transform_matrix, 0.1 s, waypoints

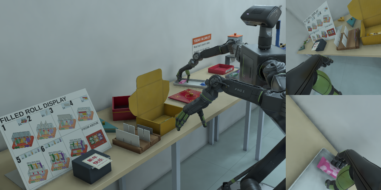R 343 -732 26, 3 0 -100, 91 -40 3, 47, tips 15 16 125, 21 78 126, 4 78 125, -12 78 122, -27 80 109. L 438 328 148, 0 -1 -100, -100 -1 0, 96, tips 15 12 123, 21 -106 124, 4 -106 125, -13 -107 122, -28 -104 102. Base. Camera 623 1549 740, 2 -94 -34, -100 0 -5
right matrix: 0.403 0.915 0.032 0.343 0.915 -0.403 -0.004 -0.732 0.009 0.031 -0.999 0.026; gripper: 0.047; thumb: 0.015 0.016 0.125; index: 0.021 0.078 0.126; middle: 0.004 0.078 0.125; ring: -0.012 0.078 0.122; little: -0.027 0.080 0.109
left matrix: 0.006 -1.000 0.002 0.438 -1.000 -0.006 -0.007 0.328 0.007 -0.002 -1.000 0.148; gripper: 0.096; thumb: 0.015 0.012 0.123; index: 0.021 -0.106 0.124; middle: 0.004 -0.106 0.125; ring: -0.013 -0.107 0.122; little: -0.028 -0.104 0.102
base: 0.000 0.000 0.000

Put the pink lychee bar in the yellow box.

right matrix: 0.399 0.916 0.031 0.349 0.917 -0.399 -0.003 -0.734 0.010 0.030 -1.000 0.020; thumb: 0.015 0.015 0.125
left matrix: 0.006 -1.000 0.001 0.439 -1.000 -0.006 -0.008 0.328 0.008 -0.001 -1.000 0.148
base: 0.000 -0.001 0.000
